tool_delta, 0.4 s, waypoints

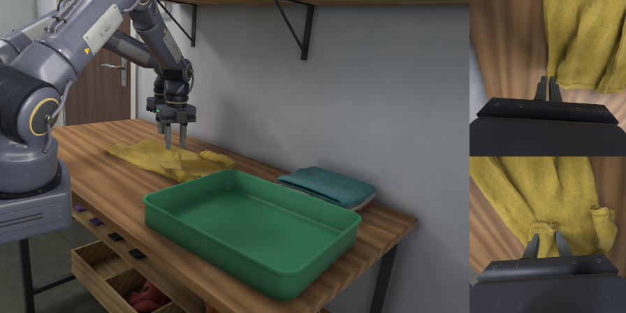R -156 321 1090, 0 100 0, 86 0 51, 34. L -234 335 1307, 0 100 0, -66 0 -75, 5. Base. Camera 392, 3 30 95, 100 -8 0

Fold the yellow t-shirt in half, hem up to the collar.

R499463502500500471500 L500500500500500500502 B500500500
